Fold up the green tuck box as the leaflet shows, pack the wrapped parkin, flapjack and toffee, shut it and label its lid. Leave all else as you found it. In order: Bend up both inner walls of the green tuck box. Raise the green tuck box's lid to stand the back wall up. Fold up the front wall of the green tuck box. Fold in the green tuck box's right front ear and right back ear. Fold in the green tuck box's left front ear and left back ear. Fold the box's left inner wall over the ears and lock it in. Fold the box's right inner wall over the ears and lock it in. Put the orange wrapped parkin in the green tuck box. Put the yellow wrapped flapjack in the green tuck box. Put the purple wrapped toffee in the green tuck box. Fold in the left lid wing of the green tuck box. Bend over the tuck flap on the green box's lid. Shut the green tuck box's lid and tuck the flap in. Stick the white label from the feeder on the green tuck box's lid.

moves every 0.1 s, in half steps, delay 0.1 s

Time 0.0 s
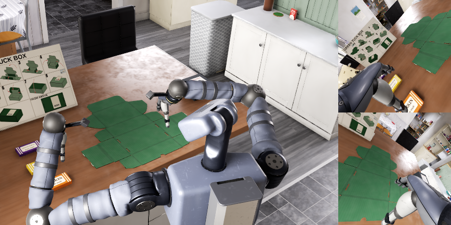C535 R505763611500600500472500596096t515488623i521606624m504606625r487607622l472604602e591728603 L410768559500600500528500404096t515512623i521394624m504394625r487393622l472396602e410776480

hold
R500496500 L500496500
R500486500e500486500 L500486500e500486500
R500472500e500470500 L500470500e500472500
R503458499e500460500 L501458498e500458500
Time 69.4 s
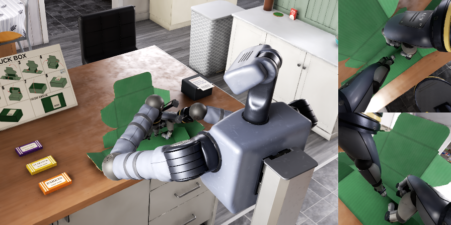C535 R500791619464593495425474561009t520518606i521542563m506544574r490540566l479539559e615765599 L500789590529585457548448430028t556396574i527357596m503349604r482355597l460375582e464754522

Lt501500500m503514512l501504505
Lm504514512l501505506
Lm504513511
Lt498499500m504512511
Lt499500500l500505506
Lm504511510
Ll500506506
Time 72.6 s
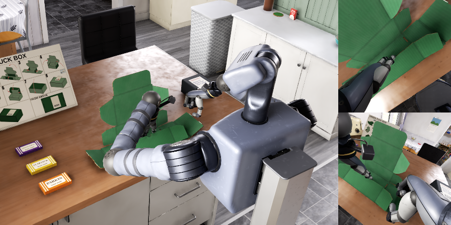C535 R533767628474594477429498571009t516519606i521542563m506544574r490540566l479539559e636752606 L496788596530585456548447430027t558397574i527357596m506352608r482355597l460378585e465751526

R520498550491502501500 L490512509m502495494
R512500532 L495494502m502495495
R503500514 L498472495491500495500t498500501m501497496e488476509
L499444491498502499500t498500501m500497496e470454506
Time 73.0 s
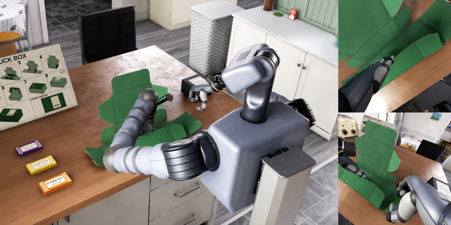C535 R536767635474593474430500571009t516519606i521542563m506544574r490540566l479539559e638750606 L495786597532582453547443432029t555396574i527357596m508346601r482355597l460377585e464749528

L496422492508502503500t499500501m497500500e459436502
L494412494511502506500t501500500m497501501e455420501
L491408495512504509500m497502502e456412499
L489408496514504509500t501500500e463414497
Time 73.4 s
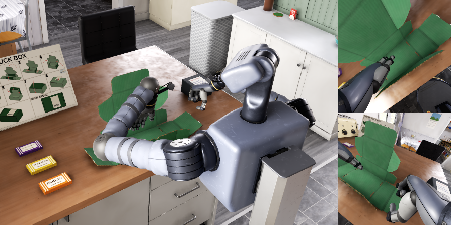C535 R536766635474593474430500571009t516519606i521542563m506544574r490540566l479539559e638750606 L493768595527587459548451427029t556396574i527357596m505346601r482355597l460377585e455733528

L489414496514502507500t501501500e470426493
L492448497t499500500e484456496
L499482497501500503500t497499500
Lt494498500
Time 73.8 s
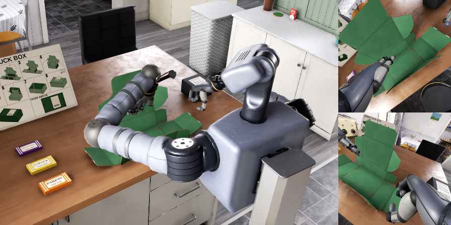C535 R536767635474593474430500571009t516519606i521542563m506544574r490540566l479539559e638750606 L492756595523591465549458424029t556396574i527357596m504347602r482355597l460377585e451723527

Lt498499500
Lt502501500
Lt503501500
Lt506503500i499500501
